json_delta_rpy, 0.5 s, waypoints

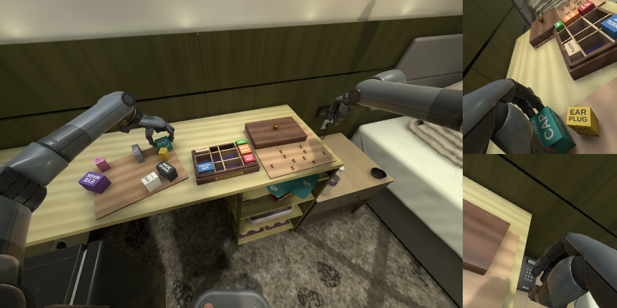R 729 -420 141, -1 1 -100, 100 0 -1, 13, tips 17 32 124, 25 62 125, 6 62 124, -13 40 66. L 674 310 62, 0 0 -100, -56 83 0, 54, tips 17 -11 124, 27 -82 125, 6 -81 124, -13 -40 67. Base. Camera 130 1 560, 69 1 -73, 2 -100 0

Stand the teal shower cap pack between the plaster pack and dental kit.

{"right": {"position": {"x": 0.1, "y": -0.3, "z": -0.3}, "thumb": {"thumb_x": 0.1, "thumb_y": 0.1, "thumb_z": 0.0}, "index": {"index_x": -0.2, "index_y": 0.0, "index_z": 0.0}, "middle": {"middle_x": 0.0, "middle_y": 0.3, "middle_z": 0.0}, "ring": {"ring_x": -0.2, "ring_y": 0.0, "ring_z": 0.1}}, "left": {"position": {"x": -0.1, "y": -0.5, "z": 17.7}, "grip": 0.39, "thumb": {"thumb_x": 0.2, "thumb_y": -9.0, "thumb_z": -0.4}, "index": {"index_x": 0.1, "index_y": 3.9, "index_z": -0.6}, "middle": {"middle_x": 0.0, "middle_y": 3.6, "middle_z": -0.5}, "ring": {"ring_x": -0.1, "ring_y": 0.0, "ring_z": -5.8}}}
